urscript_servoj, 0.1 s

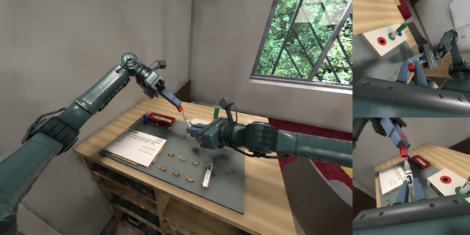R joints 88 38 -95 117 -142 28 53, 485 46 135, 50 77 -39, 84 -54 1, 14. L joints 73 34 -45 74 -63 92 -11, 524 109 208, -14 -83 -54, -75 -27 61, 16. Torso joints 257. Base. Camera 116 20 425, 81 18 -55, 22 -98 0
servoj([1.5388, 0.6652, -1.6561, 2.0458, -2.4716, 0.4927, 0.9176]) # right
rq_move(222) # right
servoj([1.2744, 0.5929, -0.7908, 1.2916, -1.0982, 1.5976, -0.1889]) # left
rq_move(217) # left
set_torso([0.257])
set_base([0.000, 0.000, 0.0000])

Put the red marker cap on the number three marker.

rq_move(254) # right
servoj([1.2400, 0.5943, -0.7981, 1.3415, -1.1102, 1.5575, -0.1764]) # left
rq_move(254) # left
set_base([0.000, 0.000, 0.0001])
